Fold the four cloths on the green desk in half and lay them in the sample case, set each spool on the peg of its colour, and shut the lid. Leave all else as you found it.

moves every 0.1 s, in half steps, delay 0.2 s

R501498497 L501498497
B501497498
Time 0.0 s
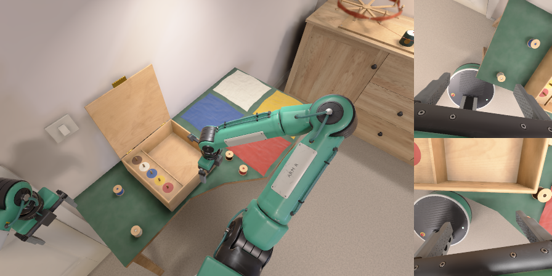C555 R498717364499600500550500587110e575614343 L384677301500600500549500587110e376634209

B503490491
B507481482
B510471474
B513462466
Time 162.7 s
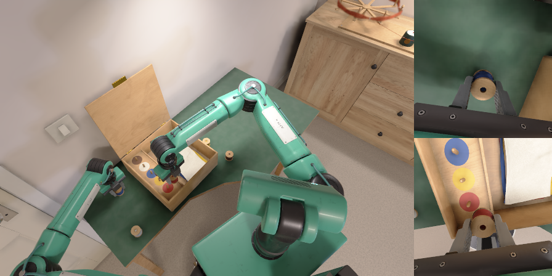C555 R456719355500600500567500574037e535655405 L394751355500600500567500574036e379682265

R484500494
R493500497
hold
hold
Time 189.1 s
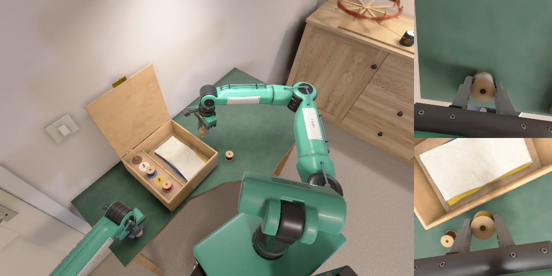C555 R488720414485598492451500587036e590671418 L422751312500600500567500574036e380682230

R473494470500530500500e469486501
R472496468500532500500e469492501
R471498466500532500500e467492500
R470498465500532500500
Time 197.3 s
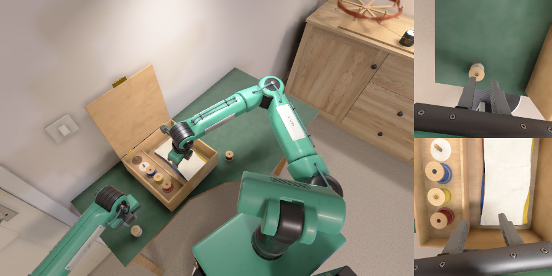C555 R468716376484598510551500586053e559660415 L421729316500600500567500574025e379675234

R560500523500490500503 L503510491500500500512
R560500523500490500500 L502512492
R559500521500490500500e568504506 L503514491500500500511
R559500521500492500500e569502503 L503514491
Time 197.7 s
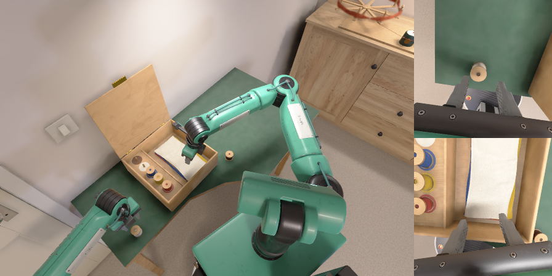C555 R480717381483598509544500590056e573662418 L421732314500600500567500574047e379676232

R557500522501492502500e569506500 L503516493
R556502520501490502500e568512498 L503518493
R556502520500490500500e566508495 L503518493
R555500522500490500500 L501520494
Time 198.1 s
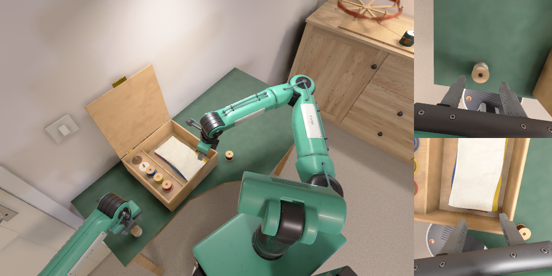C555 R493717386481598508538500593056e589663418 L422736313501600500567500574058e379677230

R554502520500490500503 L501522494
R554504520500492500500 L502522496
R553510518500492500500 L503522498
R553518518500492500500 L503522501
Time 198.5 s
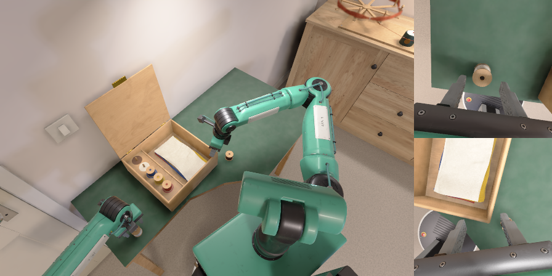C555 R506718392480598506530500595059e604665416 L422742312501600500567500574058e380679230

R550526518500492500500 L500522500
R550532518500494500500 L502522499
R547536517500494500500 L502522499
R543534515500494500500 L502520499
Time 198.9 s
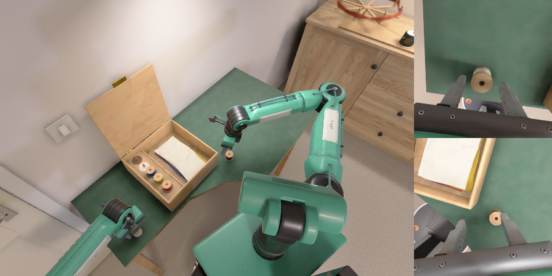C555 R515724396480598505525500597059e618670412 L422746312500600500567500574058e380681230

R537532512500494500500 L500516500500500500497
R524522508 L502508499500500500497
R515514505 L501504497
R508504502
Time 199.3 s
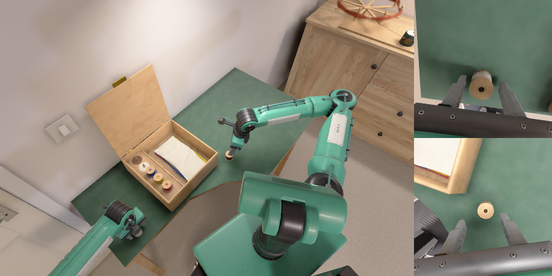C555 R523731399479598504521500598059e627674408 L422750312500600500567500574055e379682231

hold
hold
hold
R499498498500498500500
hold
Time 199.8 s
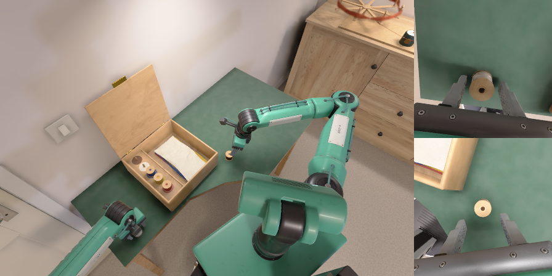C555 R524731399479598504521500598059e628674407 L422750312500600500567500574055e380682231

hold
L502500499501500502460
L502500499501500502460
L502498499500500500460
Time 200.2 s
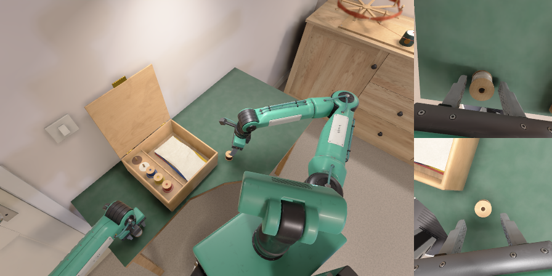C555 R524731399479598504520500598059e628674408 L422751312500600500567500574045e380682231

L502498499500500500490
L500498500500500500490
L502498499500500500490
hold
hold
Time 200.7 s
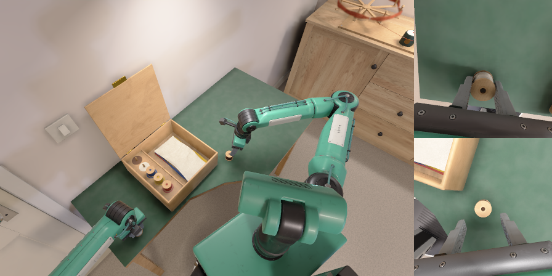C555 R524731399479598504521500598059e628674408 L422751312500600500567500574036e380682231

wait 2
L499496498
L499492498
L502490499
L502490499
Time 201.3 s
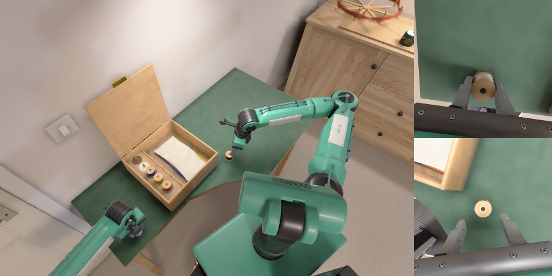C555 R524731399479598504521500598059e628674408 L422750312500600500567500574036e380682231

L502490499
L502488499
L502490499
L501492497
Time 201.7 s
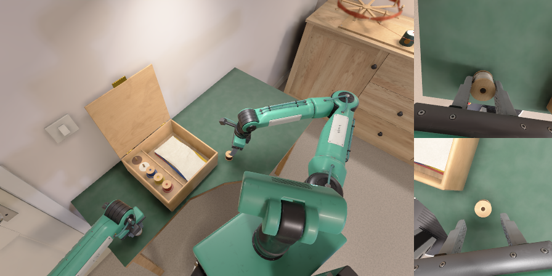C555 R524731399479598504521500598059e628674408 L422748312500600500567500574036e380682230

L501494497
hold
hold
R502502499e496492501 L500492500
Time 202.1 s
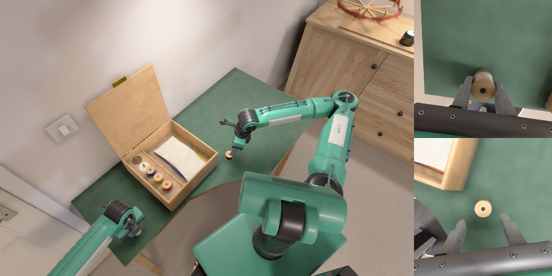C555 R524731399479598504521500598059e628674408 L422747312500600500567500574036e380681230

R500508500e495496503 L500484500e499490506
R497514499 L501474502
R496520498 L502464503
R496522498 L502456506
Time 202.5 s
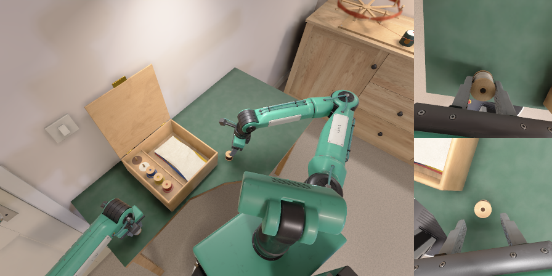C555 R523734399479598504520500598059e627674408 L422743312500600500567500574036e379679230

R496522501 L499450510
R496522501 L500452514
R494522499 L500454522
R494522499 L501458531
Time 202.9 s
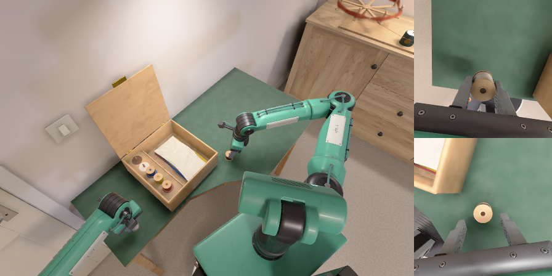C555 R522739399479598504521500598059e626676409 L422734315500600500567500574036e379677232

R496524501500500500497 L499460539
R496524501 L502464547
R496522501 L502466554
R496520501 L501470559e501480567
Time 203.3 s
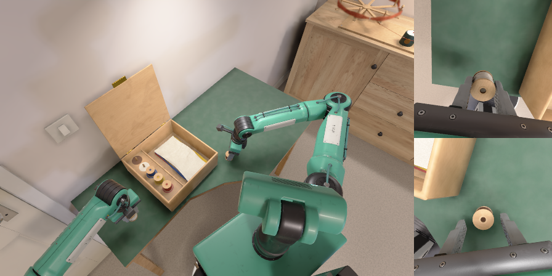C555 R521744400479598504521500598056e624678410 L421725323500600500567500574036e378674242

R496520498 L501474559
R496514498 L502480561
R499508498 L502488558
R500504500 L504494557
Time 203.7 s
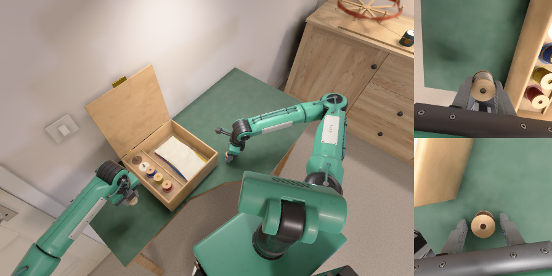C555 R520749400479598504520500598056e622680410 L421720337500600500567500574036e378671256

L504498554
L503498555
L503498555
R501498497 L504500557500500500500
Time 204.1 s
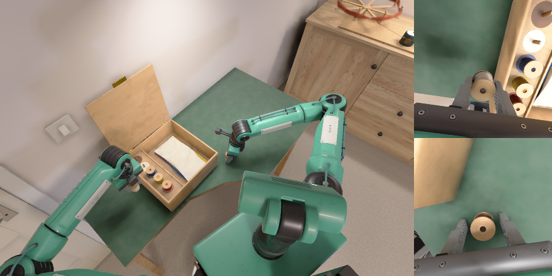C555 R519749400479598504520500598056e622680410 L421719350500600500567500574036e380671268

L505500559
L506502556
L506502556
L506502553
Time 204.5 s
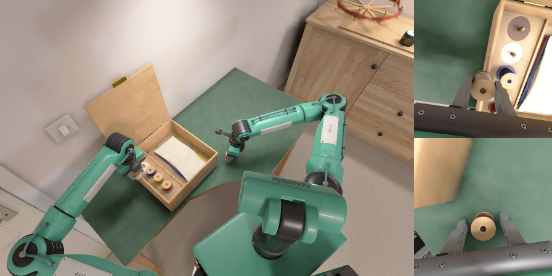C555 R519749400479598504521500598056e622680410 L422720365500600499567501574036e383671280

L507502551e519498547
L505502544e518498543
L504502536e515496531
Re495498503 L501502523e511502524
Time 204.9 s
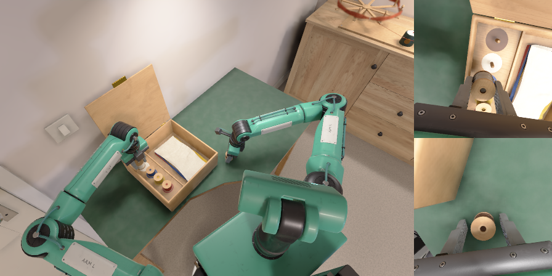C555 R520749400479598504521500598056e622680410 L423720375500600499567501574036e387670290

L502498513e507504514
L501498504
hold
hold
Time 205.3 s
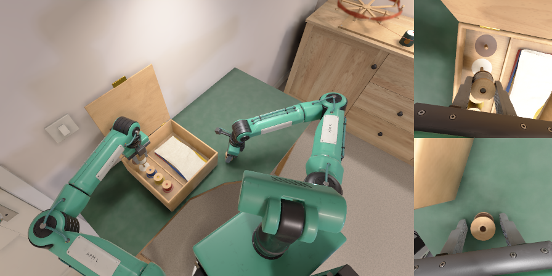C555 R520749400479598504521500598056e622679410 L423721379500600500567500574036e388670294

hold
hold
hold
L499500496
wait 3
R501498497500500500460 L499500498
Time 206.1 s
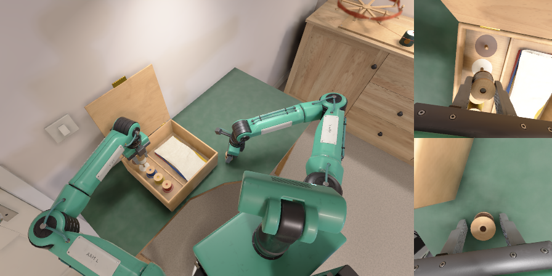C555 R520749400479598504521500598056e622679410 L423721379500600500567500574036e388671293

R501498497500500500460 L498502497
R502498499500500500460 L498506497
R500498500502500499490 L498510497
R499498498502500499490 L498512497
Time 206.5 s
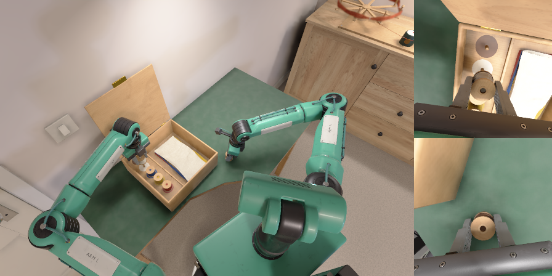C555 R520749400479598504520501598037e622679410 L423722379500600500567500574036e388671293

R501498497500500500490 L498512497
R501498497 L499512498
L501512497
L501512497
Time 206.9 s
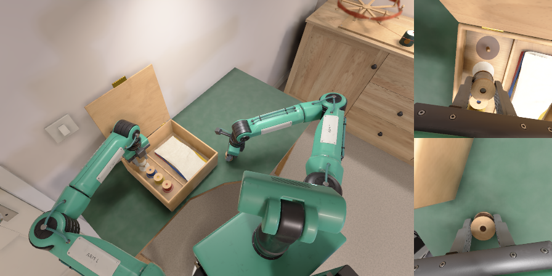C555 R520749400480598504521500598037e622679410 L422725379500600500567500574036e388673293

L499512498
L499512498
L501512497
L501512497
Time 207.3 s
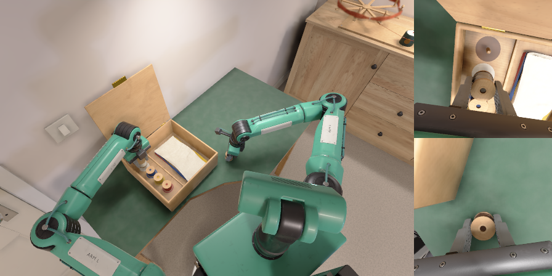C555 R520749400480598504521500598037e622679410 L422728379500600500567500574036e388674293

L501512497
L501512497
L501510497
L501510497
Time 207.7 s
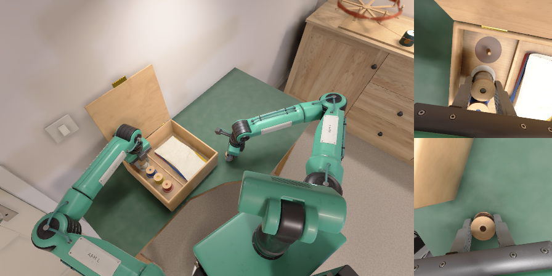C555 R520749400480598504521500598037e622679410 L422731379500600500567500574036e388676293

L501510497
L501506497
L501502497
hold
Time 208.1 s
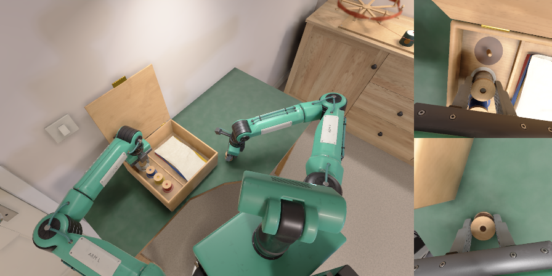C555 R520749400480598504521500598037e622679410 L422734379500600500567500574036e388677293

hold
R502496499 L501498497500500500511
R503490498 L501496497
R503484498
R505478497
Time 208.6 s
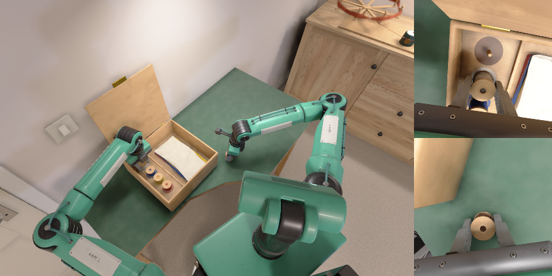C555 R520749400480598504521500598037e622679410 L422734379500600500567500574047e388677293

R505472497 L499496498
R505468497 L500494500
R503464498 L502488499
R503462498 L501480497
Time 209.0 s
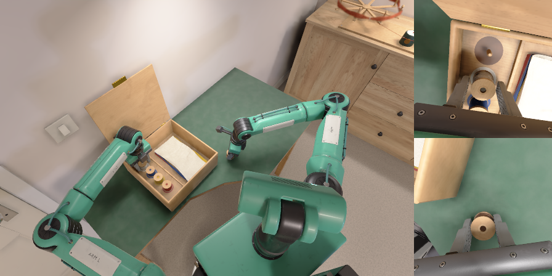C555 R521744400480598504521500598037e624677410 L422733379500600500567500574047e388676293

R502458499 L499468496
R501458497 L499460496
R497458495500504500500 L500466493
R490456495500506500500 L498476487500500500503
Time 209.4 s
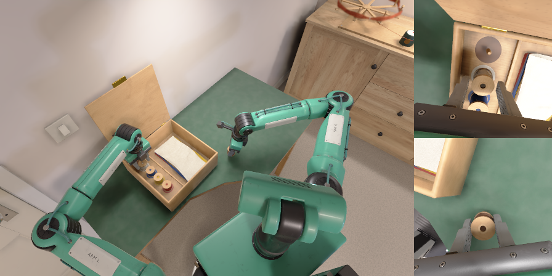C555 R521735400480598504521500598037e625674409 L422728379500600500567500574047e388674293

R475452490500508500500 L496474476
R461448487500510500500e453470519 L497466466
R449452483502510499500 L496466457
R442458481502510499500 L493468452500500500504
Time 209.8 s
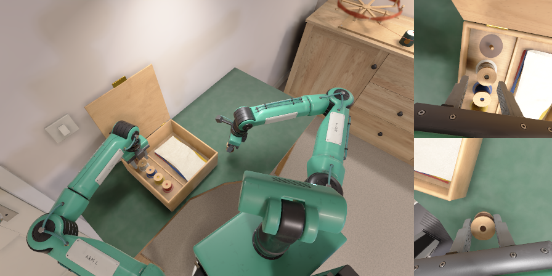C555 R516724398480598505527500596037e619669411 L422721374500600500567500574050e386671289

R439472480500510500500 L493474449
R439482483498512501500 L495478448500500500503
R437492484501512502500 L494480447
R435498485501510502500 L491482446500500500504
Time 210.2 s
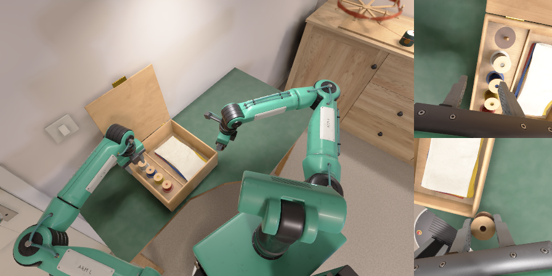C555 R505718395481598507533500594037e603665416 L421716365500600500567500574057e383669279

R431500486500510500500e418492510 L491482446
R426498486500510500500e412486505 L493484445499500498503
R421498485501510502500 L491484442e490492449
R418498484501510502500 L491486442500500500503
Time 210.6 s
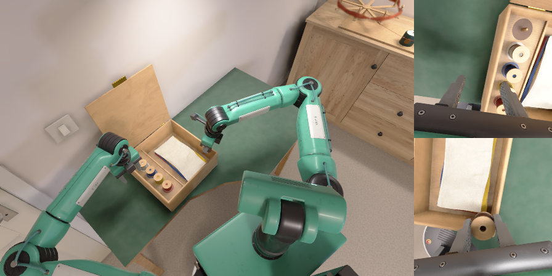C555 R489717391481598508541500591037e585663418 L419712353500600500567500574064e380668268

R419498486500510500500 L492486441
R417498487500510500500 L491488439498500501503
R416498488501510502500 L489488440
R415498491501510502500 L490490437500500500503
